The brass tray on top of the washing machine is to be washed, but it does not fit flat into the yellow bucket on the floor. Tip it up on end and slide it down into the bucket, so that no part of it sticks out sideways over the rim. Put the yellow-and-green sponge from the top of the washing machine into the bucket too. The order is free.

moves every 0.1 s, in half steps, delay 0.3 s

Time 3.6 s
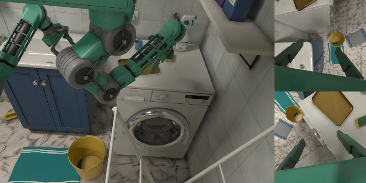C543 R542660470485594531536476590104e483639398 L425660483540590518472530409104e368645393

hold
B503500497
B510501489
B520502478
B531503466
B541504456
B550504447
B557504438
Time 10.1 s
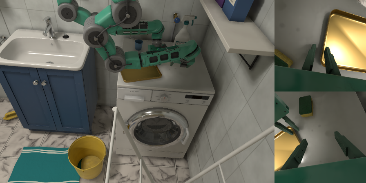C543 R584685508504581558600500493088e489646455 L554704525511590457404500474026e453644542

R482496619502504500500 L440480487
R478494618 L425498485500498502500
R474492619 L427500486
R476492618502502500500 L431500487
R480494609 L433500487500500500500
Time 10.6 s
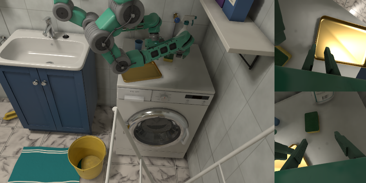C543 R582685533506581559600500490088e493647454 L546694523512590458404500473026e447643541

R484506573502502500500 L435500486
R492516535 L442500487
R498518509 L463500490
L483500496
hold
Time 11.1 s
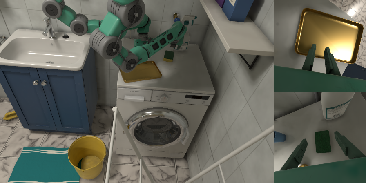C543 R577685557506580559599500489088e501647458 L530694520513590458404500472026e430647539

R502498500
hold
hold
R502514500500502500500
R502530501
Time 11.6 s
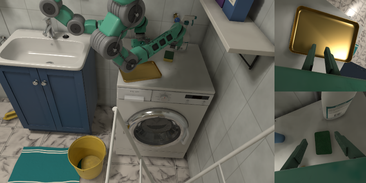C543 R577686557507580559599500489088e501648458 L527694519512590458404500472026e425647539

R502554501
R503566503
R502564501
R502550500
R500532498
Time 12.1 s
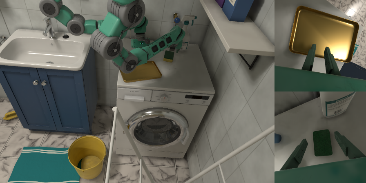C543 R577693557507580559599500488088e501648458 L527694519512590458404500472026e425647539

R500520498500502500500
hold
hold
R498502500
hold
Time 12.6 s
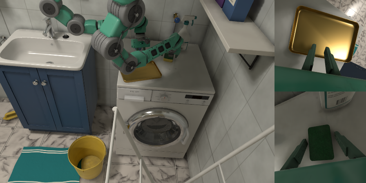C543 R577702558507580559599500488088e501650458 L527694519512590458404500472026e425647539

hold
R500500500500500500460
R500500500500500500460
R500500500500500500460
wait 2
R500500500500500500462
hold
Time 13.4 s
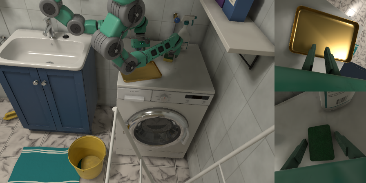C543 R577702558507580559599500487088e501650458 L527694519512590458404500472026e425647539

hold
hold
hold
hold
R500500500
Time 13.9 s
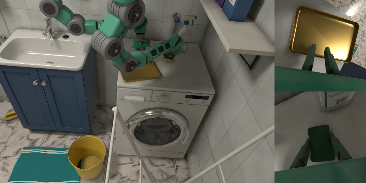C543 R577702558507580559599500487055e501650458 L527694519512590458404500472026e425647539

R500490500 L504500499
R500474500 L512500497
R502446500 L523498495500498500500
R502420500 L535498492
R510414489500496498500 L549494489
R526434471499490494500 L563494488
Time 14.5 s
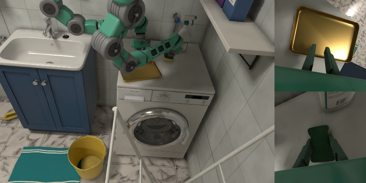C543 R577701558507580559599500487049e501650458 L527694519512590458404500472026e426647539

R543466447498486490500 L576494484
R558492431499482486500 L586494480500498500500
R564508422498478484500 L587494478
R567514419498478484500 L581496479
R559512429499480486500 L560504486
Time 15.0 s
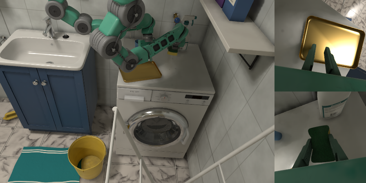C543 R583685551508580559600495494049e502647458 L542693516512590458404500472026e442644539

R545508446497486488500 L531510493
R525506467498490492500 L508514498
R511504485
R503502495
hold
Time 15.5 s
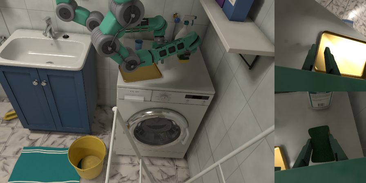C543 R595687536507580560598485509049e505648459 L556693512512590458404499471026e454640538

hold
hold
hold
L502516501
L502534501
L500552502
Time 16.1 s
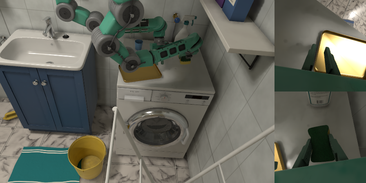C543 R597688534507580559598483511049e505648459 L556694512513590458404500471026e453640538

L500552502
L500542502
L502526500
L502512500
Le496516499
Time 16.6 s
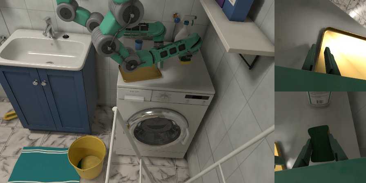C543 R597688534507580559598483511049e505648459 L556704513512590458404499471026e454642538

hold
hold
hold
L500504500500500498488
L500510500500500498474
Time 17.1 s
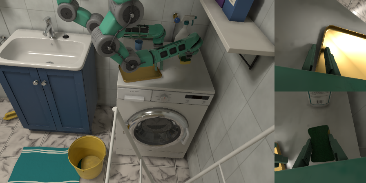C543 R597688534507580559598483511049e505648459 L556706513513590458404500471026e454643538

hold
L498510500
hold
hold
hold
hold
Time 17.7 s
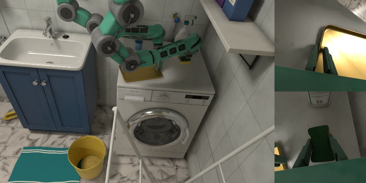C543 R597688534507580559598483511049e505648459 L557706513513590458404500471013e454644538

hold
R498500499 L498500500502500500500
R492502492499496496500 L498484500503500493500
R486502483496492493500 L500464500507500484500
R477506472495488489500 L500436498510500473500
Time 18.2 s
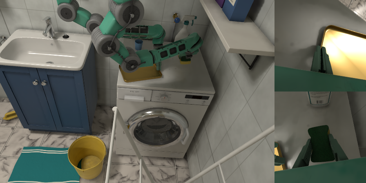C543 R597687534507580559598483511049e505648459 L557707513514590458404501471002e453644538

R472506467494484485500 L498420499512500464500
R469508464494482483500 L491412498511500460500
R467506463494482483500 L487412497511500460500
R469506462494482485500 L482412494512500462500
R469506462494482485500 L477414491512500462500
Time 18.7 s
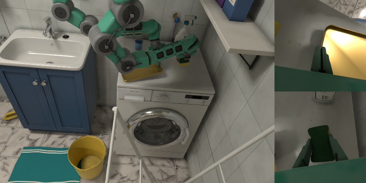C543 R592688528509581558595475520049e500648457 L556695513530588463406520471002e444646537

R469506464494482483500 L471420490512500462500
R469506462492482483500 L464422488513500460500
R467508463492482483500 L458426487513500460500
R469506462492480483500 L456428486511500460500
R469506462492480485500 L451432485511500460500
